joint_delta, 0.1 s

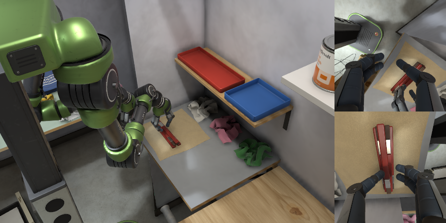R joints -50 11 85 -31 -69 -126, 440 130 966, 0 1 -100, -100 -2 0, 24, tips 0 -21 146, 12 20 147, -12 20 147. L joints -11 -33 128 -25 -63 -138, 318 217 991, 1 -1 -100, 91 42 1, 26, tips 0 22 145, 12 -22 146, -12 -22 146. Torso joints 816. Base. Camera -50 -884 1997, 35 68 -64, 86 -50 -7

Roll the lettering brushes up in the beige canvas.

R493452561500483499499t500501500i500500500m500500500 L513537461554533401476t500483494i500513496m500513496 B500500500
